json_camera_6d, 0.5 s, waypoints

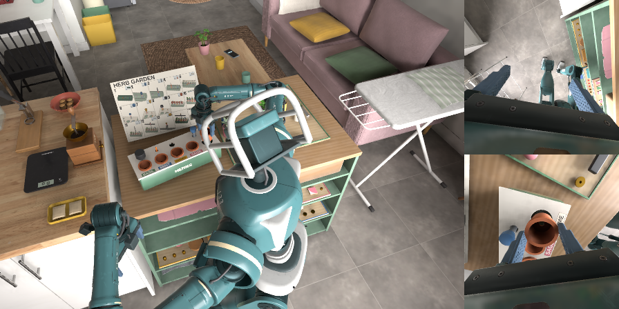R -118 -109 1459, 2 67 75, 84 40 -38, 58. L -297 286 929, 2 67 75, 31 -71 63, 110. Base. Camera 1174, -2 -67 -75
{"right": {"position": [-0.118, -0.109, 1.459], "rotation": [0.548, -0.632, 0.547, 0.836, 0.397, -0.379], "gripper": 0.058}, "left": {"position": [-0.297, 0.286, 0.929], "rotation": [-0.949, -0.224, 0.220, 0.313, -0.712, 0.628], "gripper": 0.110}, "base": [0.000, 0.000, 0.000]}

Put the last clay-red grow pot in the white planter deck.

{"right": {"position": [-0.117, -0.082, 1.490], "rotation": [0.549, -0.630, 0.549, 0.836, 0.404, -0.372], "gripper": 0.054}, "left": {"position": [-0.297, 0.286, 0.929], "rotation": [-0.950, -0.224, 0.220, 0.313, -0.712, 0.628], "gripper": 0.110}, "base": [0.000, 0.000, 0.000]}
